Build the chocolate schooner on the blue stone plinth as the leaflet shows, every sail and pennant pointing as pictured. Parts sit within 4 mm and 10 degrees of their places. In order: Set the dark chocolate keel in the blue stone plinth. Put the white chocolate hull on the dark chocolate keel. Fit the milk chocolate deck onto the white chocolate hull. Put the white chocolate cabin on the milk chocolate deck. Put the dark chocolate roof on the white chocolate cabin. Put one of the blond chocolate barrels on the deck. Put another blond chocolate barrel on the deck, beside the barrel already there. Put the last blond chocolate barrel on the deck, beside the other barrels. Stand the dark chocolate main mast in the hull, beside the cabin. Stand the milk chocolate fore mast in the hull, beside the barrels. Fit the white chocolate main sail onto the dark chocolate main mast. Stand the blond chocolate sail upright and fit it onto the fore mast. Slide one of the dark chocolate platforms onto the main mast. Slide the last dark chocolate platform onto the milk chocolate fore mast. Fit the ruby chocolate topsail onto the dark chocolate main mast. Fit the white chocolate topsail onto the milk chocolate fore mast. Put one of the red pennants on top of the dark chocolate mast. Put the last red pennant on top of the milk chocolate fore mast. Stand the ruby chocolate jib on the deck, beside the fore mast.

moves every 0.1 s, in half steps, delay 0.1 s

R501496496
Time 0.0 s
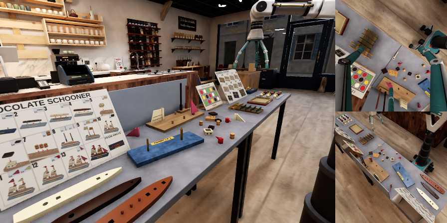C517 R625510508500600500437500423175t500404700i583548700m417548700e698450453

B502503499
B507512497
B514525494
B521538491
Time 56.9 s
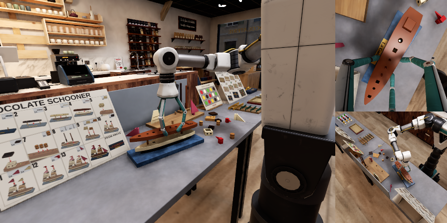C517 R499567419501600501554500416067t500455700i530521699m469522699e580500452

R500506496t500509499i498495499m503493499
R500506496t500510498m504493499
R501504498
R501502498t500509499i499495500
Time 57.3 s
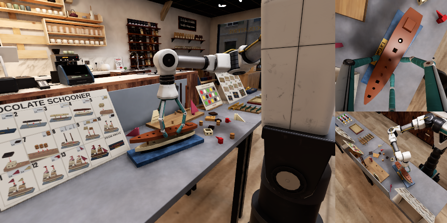C517 R499569419501600501554500416066t500455699i529521699m470522699e581501451

Rm502494499
Rt500508499
R499496497i500496499m501495499
Rm501495500
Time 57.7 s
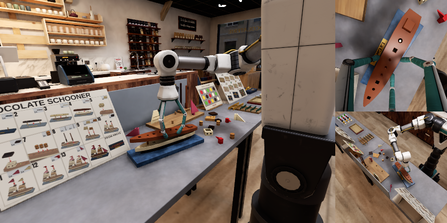C517 R499569419501600501554500416067t500455699i530521699m469522699e581501451

hold
R499500497t500509499i499495499m503494499
R499508497t500510499i497494499m504493499
R499514497
R499518497
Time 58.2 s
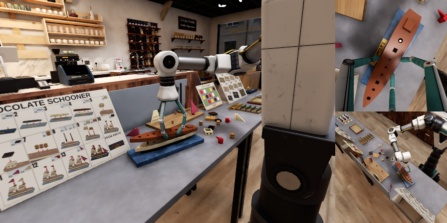C517 R499570419501600501553500415066t500456699i530521699m470522698e581501451

R498522496t500509499i498495500
R498522496499500497500i499495500m501494500
Rt500508499i500496500
R500510496t500507499i501496500m498495500
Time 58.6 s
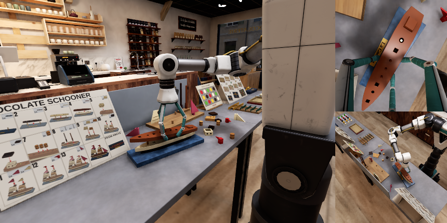C517 R499573419502600501553500415064t500456699i529521699m471522698e580503451

Rt500505500i502497500m498496500
Rt500504500i503497500m497497500
Rt500503500i504498500m496498500
hold
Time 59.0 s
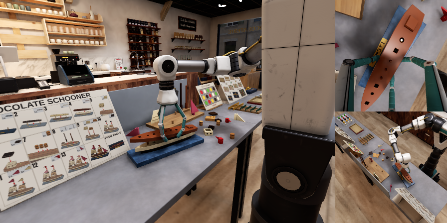C517 R499574419502600501553500415066t500456699i531521699m469521699e580503451

R499496497t500504500
hold
hold
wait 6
Rt500502500i500499500m500499500
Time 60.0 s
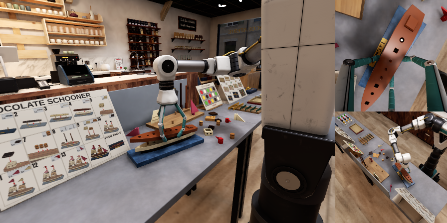C517 R499574419502600501553499415068t500456700i532522699m468521698e580503451

Rt500499500i499500500m500500499
Ri501500500m499500500
Rt500498500i502501500m498501500
Rt500498500i503501500m497501500
Rt500497500i504501500m497501500
Rt500492500i510504501m490504501
